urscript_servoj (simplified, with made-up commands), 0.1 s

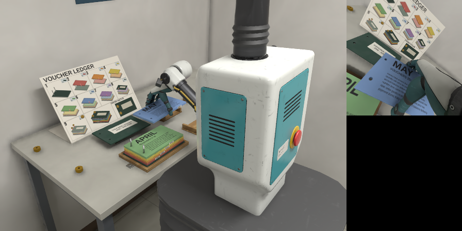R joints 27 17 101 17 -86 5, 561 -317 106, 3 3 -100, 100 -2 3, 96, tips 14 -23 118, 22 114 120, 4 113 122, -12 114 118, -28 104 103. Torso joints 333. Base. Camera -235 496 651, 59 -67 -45, -76 -65 -2
servoj([0.4749, 0.3000, 1.7605, 0.2992, -1.5032, 0.0862])
rq_move(0)
set_thumb([0.014, -0.023, 0.118])
set_index([0.022, 0.114, 0.120])
set_middle([0.004, 0.113, 0.122])
set_ring([-0.012, 0.114, 0.118])
set_little([-0.028, 0.104, 0.103])
set_torso([0.333])
set_base([0.000, 0.000, 0.0000])

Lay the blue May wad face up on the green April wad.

servoj([0.4501, 0.2325, 1.8555, 0.2452, -1.5786, 0.0869])
set_thumb([0.013, -0.008, 0.122])
set_index([0.021, 0.098, 0.125])
set_middle([0.005, 0.106, 0.123])
set_ring([-0.012, 0.111, 0.119])
set_base([0.000, 0.000, 0.0001])
